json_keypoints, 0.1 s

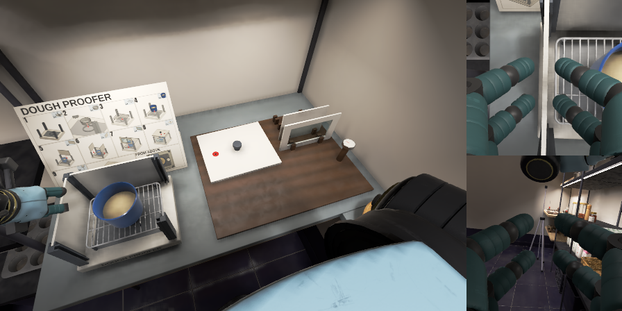R 148 171 168, 27 92 29, 94 -31 13, 16, tips 18 -16 131, 19 16 131, -19 16 131, -19 -16 131. L 531 203 190, 48 -9 -87, -24 -97 -3, 16, tips 19 16 131, 19 -16 131, -19 -16 131, -19 16 131. Base. Head -32 52. Camera 116 -38 660, 53 -33 -78, -52 -85 0
{"right": {"points": [116.6, 61.0, 133.8, 131.6, 177.1, 166.0, 165.3, 165.9, 170.5], "thumb": [18.3, -16.0, 130.8], "index": [18.6, 16.0, 130.7], "middle": [-18.6, 15.6, 131.1], "ring": [-18.6, -16.1, 130.9]}, "left": {"points": [473.1, 214.3, 294.7, 526.7, 186.2, 189.5, 535.3, 220.8, 190.7], "thumb": [18.6, 16.1, 130.8], "index": [18.6, -15.7, 131.0], "middle": [-18.6, -16.0, 131.1], "ring": [-18.6, 15.9, 131.1]}, "base": [0.0, 0.0, 0.000], "head": [-0.551, 0.901]}

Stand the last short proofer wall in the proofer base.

{"right": {"points": [116.8, 60.7, 133.7, 131.6, 176.8, 166.0, 165.8, 165.4, 170.6], "thumb": [18.3, -16.3, 130.0], "index": [18.6, 16.5, 130.2], "middle": [-18.6, 16.2, 130.4], "ring": [-18.6, -16.6, 130.4]}, "left": {"points": [465.5, 238.7, 305.9, 516.7, 206.5, 200.7, 527.9, 241.1, 201.9], "thumb": [18.6, 16.5, 130.8], "index": [18.6, -16.3, 131.0], "middle": [-18.6, -15.8, 131.1], "ring": [-18.6, 16.7, 131.1]}, "base": [0.2, -0.2, 0.000], "head": [-0.549, 0.901]}
